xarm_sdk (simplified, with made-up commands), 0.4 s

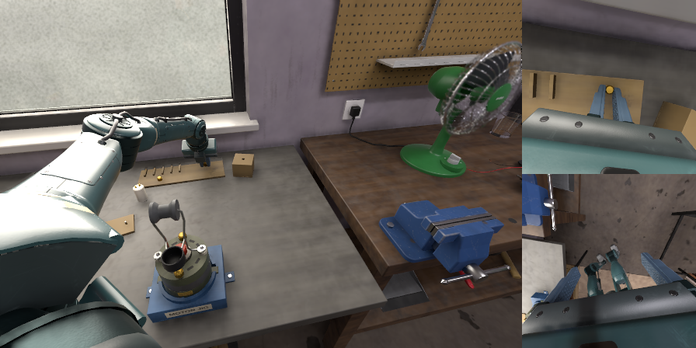R 351 -261 284, 1 0 -100, -37 -93 0, 110. L 581 618 24, 32 26 -91, 64 -77 0, 14. Base. Camera 101 48 525, 66 44 -61, 55 -83 0
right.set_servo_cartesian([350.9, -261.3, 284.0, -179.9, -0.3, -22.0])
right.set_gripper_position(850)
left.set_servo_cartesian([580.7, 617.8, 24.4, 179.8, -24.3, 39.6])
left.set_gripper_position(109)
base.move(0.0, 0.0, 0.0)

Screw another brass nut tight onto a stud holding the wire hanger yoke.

left.set_servo_cartesian([561.3, 568.5, 59.6, 179.9, -23.9, 45.6])
left.set_gripper_position(4)
base.move(-0.1, 0.1, 0.0)
